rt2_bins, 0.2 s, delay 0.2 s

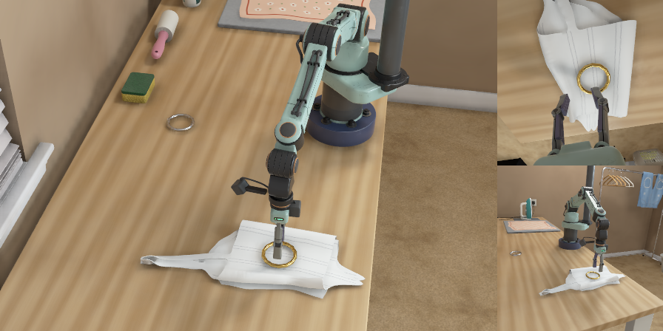R 418 309 77, 0 0 -100, -67 -74 0, 39. Camera 1136 1229 1216, -45 -64 -63, -82 57 1

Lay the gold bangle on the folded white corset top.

0 118 121 152 129 127 128 1
